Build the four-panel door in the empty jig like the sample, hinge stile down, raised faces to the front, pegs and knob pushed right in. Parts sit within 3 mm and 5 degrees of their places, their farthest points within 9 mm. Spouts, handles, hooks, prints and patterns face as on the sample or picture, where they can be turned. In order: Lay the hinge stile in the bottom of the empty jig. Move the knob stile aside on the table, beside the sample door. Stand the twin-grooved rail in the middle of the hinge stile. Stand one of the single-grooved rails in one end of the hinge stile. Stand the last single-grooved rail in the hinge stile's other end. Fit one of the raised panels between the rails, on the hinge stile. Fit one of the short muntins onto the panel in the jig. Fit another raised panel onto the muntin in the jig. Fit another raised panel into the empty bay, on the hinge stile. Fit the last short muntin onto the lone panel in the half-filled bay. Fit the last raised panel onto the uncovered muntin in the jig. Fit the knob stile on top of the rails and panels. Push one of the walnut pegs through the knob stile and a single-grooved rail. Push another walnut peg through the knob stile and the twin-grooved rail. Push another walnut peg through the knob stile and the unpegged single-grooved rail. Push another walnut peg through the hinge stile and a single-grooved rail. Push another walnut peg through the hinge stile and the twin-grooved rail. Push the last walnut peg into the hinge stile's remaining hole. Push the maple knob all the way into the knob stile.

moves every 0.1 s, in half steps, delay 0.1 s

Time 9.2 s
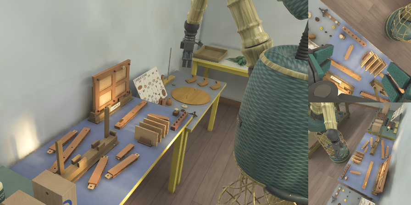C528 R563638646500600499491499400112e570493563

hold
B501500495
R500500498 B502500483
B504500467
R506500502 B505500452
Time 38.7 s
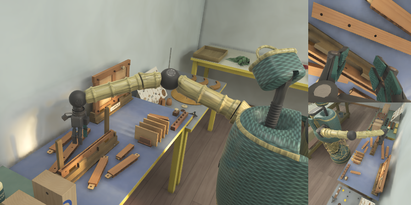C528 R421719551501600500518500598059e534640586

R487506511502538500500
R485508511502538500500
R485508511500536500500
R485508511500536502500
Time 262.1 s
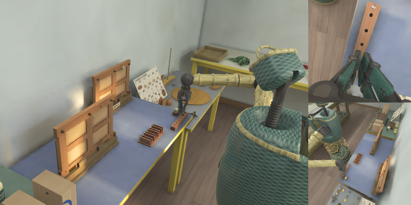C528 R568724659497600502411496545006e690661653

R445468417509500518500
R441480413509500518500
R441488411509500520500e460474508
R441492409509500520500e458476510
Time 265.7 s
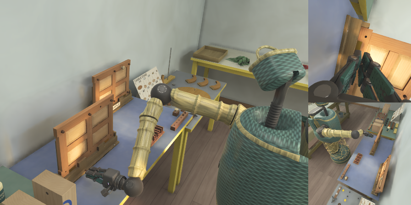C528 R444730497412512546489401505006e523655565

R425506490507498514500
R448502509504498506500
R471500514502498502500
R485498511
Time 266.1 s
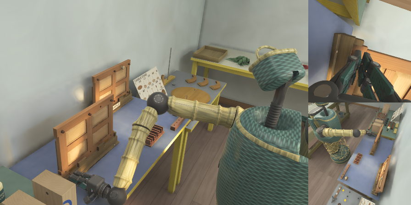C528 R428731492411501546499400500006e520660554

hold
hold
R500500502
hold
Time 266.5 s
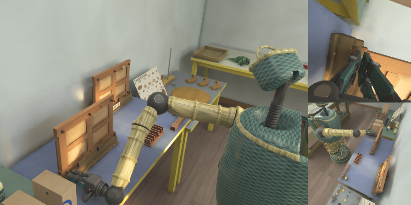C528 R426731494411500546500400500006e520660555

hold
hold
R502500502
R502502502
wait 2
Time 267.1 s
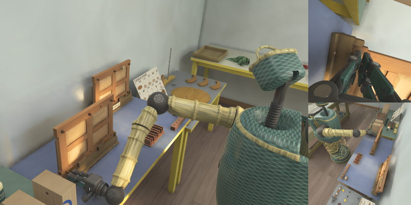C528 R427732494411500546500400500006e520660555

hold
R494498504
R488498507
R484500509
R482500509
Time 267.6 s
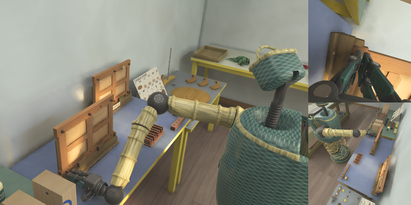C528 R425731495411500546500400500006e520660555

R477500513
R469500516
R469500518
hold
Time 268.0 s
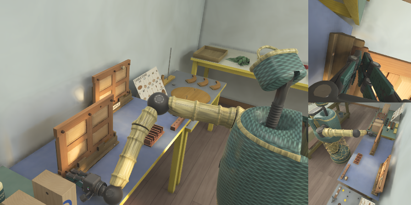C528 R425732495412500547499400500006e520661554

hold
R467500522
R463500522
R463500524
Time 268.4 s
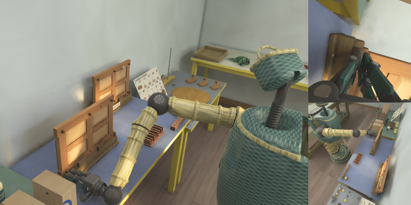C528 R424732495411500546500400500006e520661554

hold
hold
hold
R487498511
